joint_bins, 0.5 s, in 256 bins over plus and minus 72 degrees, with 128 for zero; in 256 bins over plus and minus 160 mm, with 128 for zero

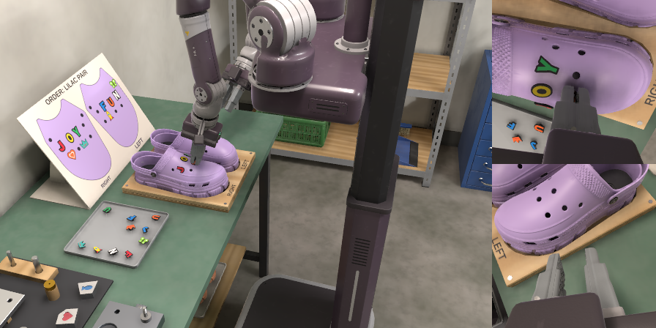R joints 34 44 71 70 -95 -44 -13, 329 -183 141, 28 65 -70, 94 -33 7, 24. L joints -29 46 54 94 12 -28 -70, 319 72 117, 24 -2 -97, -97 -6 -24, 3. Torso joints 932. Base. Camera -174 1099 903, 26 -77 -58, -95 -31 -1

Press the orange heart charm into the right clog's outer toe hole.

128 128 128 128 128 128 128 65 128 130 128 126 128 128 128 18 128 128 128 128
